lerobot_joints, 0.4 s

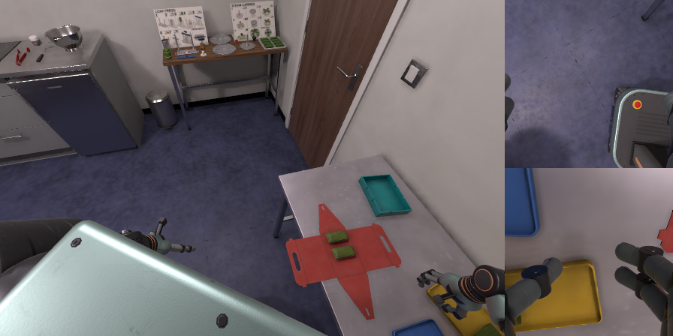R joints -6 38 92 35 -82 -39, 404 -463 885, 7 -6 -100, 76 65 1, 45, tips 0 -31 146, 12 30 147, -12 30 147. L joints -61 55 128 5 -45 145, 225 376 900, 37 6 -93, 8 -100 -3, 126, tips 0 75 146, 12 -74 147, -12 -74 146. Torso joints 870. Base. Camera 120 29 1624, 56 23 -79, 38 -92 0
{"right_j1.pos": -5.7, "right_j2.pos": 38.4, "right_j3.pos": 91.7, "right_j4.pos": 34.8, "right_j5.pos": -81.8, "right_j6.pos": -39.0, "right_grip.pos": 35, "right_thumb_x.pos": 0.0, "right_thumb_y.pos": -31.3, "right_thumb_z.pos": 145.9, "right_index_x.pos": 11.5, "right_index_y.pos": 30.3, "right_index_z.pos": 146.8, "right_middle_x.pos": -11.5, "right_middle_y.pos": 30.3, "right_middle_z.pos": 146.9, "left_j1.pos": -61.4, "left_j2.pos": 55.2, "left_j3.pos": 127.8, "left_j4.pos": 4.9, "left_j5.pos": -44.7, "left_j6.pos": 145.1, "left_grip.pos": 100, "left_thumb_x.pos": 0.0, "left_thumb_y.pos": 75.0, "left_thumb_z.pos": 145.8, "left_index_x.pos": 11.5, "left_index_y.pos": -73.7, "left_index_z.pos": 146.9, "left_middle_x.pos": -11.5, "left_middle_y.pos": -74.1, "left_middle_z.pos": 146.5, "t1.pos": 870.1, "forward.pos": 0.0, "left.pos": 0.0, "turn_left.pos": 0.0}

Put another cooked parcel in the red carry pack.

{"right_j1.pos": -9.1, "right_j2.pos": 51.1, "right_j3.pos": 78.9, "right_j4.pos": 48.3, "right_j5.pos": -67.9, "right_j6.pos": -51.2, "right_grip.pos": 35, "right_thumb_x.pos": 0.0, "right_thumb_y.pos": -31.4, "right_thumb_z.pos": 145.9, "right_index_x.pos": 11.5, "right_index_y.pos": 29.6, "right_index_z.pos": 146.8, "right_middle_x.pos": -11.5, "right_middle_y.pos": 29.6, "right_middle_z.pos": 146.9, "left_j1.pos": -61.4, "left_j2.pos": 55.2, "left_j3.pos": 127.8, "left_j4.pos": 4.9, "left_j5.pos": -44.8, "left_j6.pos": 145.0, "left_grip.pos": 100, "left_thumb_x.pos": 0.0, "left_thumb_y.pos": 75.1, "left_thumb_z.pos": 145.8, "left_index_x.pos": 11.5, "left_index_y.pos": -73.6, "left_index_z.pos": 147.0, "left_middle_x.pos": -11.5, "left_middle_y.pos": -73.7, "left_middle_z.pos": 146.9, "t1.pos": 870.1, "forward.pos": 0.0, "left.pos": -0.1, "turn_left.pos": 0.0}
